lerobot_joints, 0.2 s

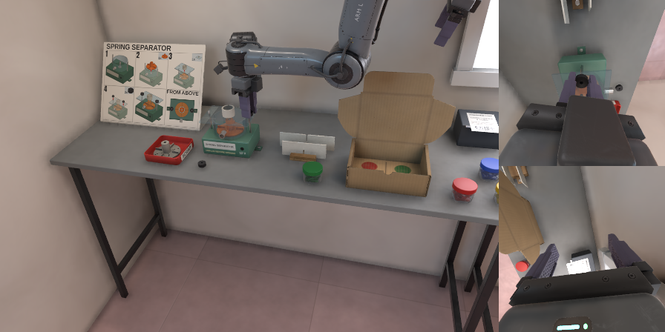R joints -10 12 -38 141 5 -106 150, 303 -57 335, 28 19 -94, 89 -43 17, 94. L joints 9 0 58 88 -70 -98 -116, 338 496 136, 0 0 -100, -79 61 0, 24. Torso joints 620. Base. Camera -763 559 697, 82 -4 -57, -9 -99 -7
{"right_j1.pos": -10.2, "right_j2.pos": 11.7, "right_j3.pos": -37.7, "right_j4.pos": 140.6, "right_j5.pos": 4.7, "right_j6.pos": -105.6, "right_j7.pos": 149.6, "right_grip.pos": 100, "left_j1.pos": 9.1, "left_j2.pos": -0.1, "left_j3.pos": 58.3, "left_j4.pos": 88.1, "left_j5.pos": -69.7, "left_j6.pos": -98.1, "left_j7.pos": -116.4, "left_grip.pos": 26, "t1.pos": 620.0, "forward.pos": 0.0, "left.pos": 0.0, "turn_left.pos": 0.0}

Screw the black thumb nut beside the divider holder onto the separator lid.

{"right_j1.pos": -10.2, "right_j2.pos": 11.7, "right_j3.pos": -37.7, "right_j4.pos": 140.6, "right_j5.pos": 4.7, "right_j6.pos": -105.5, "right_j7.pos": 149.6, "right_grip.pos": 100, "left_j1.pos": 9.2, "left_j2.pos": -0.2, "left_j3.pos": 58.3, "left_j4.pos": 88.2, "left_j5.pos": -69.7, "left_j6.pos": -98.3, "left_j7.pos": -116.4, "left_grip.pos": 42, "t1.pos": 620.1, "forward.pos": 0.0, "left.pos": 0.1, "turn_left.pos": 0.0}
